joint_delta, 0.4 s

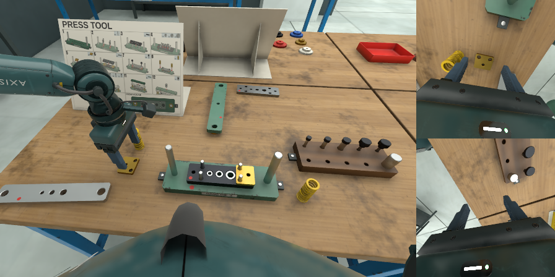R joints 106 106 -88 116 -86 108 -60, 270 -500 1042, 0 -1 -100, 95 -32 0, 76. L joints 110 38 -123 107 -80 66 -41, 441 174 925, 0 -1 -100, -98 22 0, 76. Torso joints 400. Base. Head -5 48. Camera 108 -7 1326, 67 -6 -74, -9 -100 0

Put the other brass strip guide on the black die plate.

R500500500500500500500500 L475507472482474469476500 B500500500
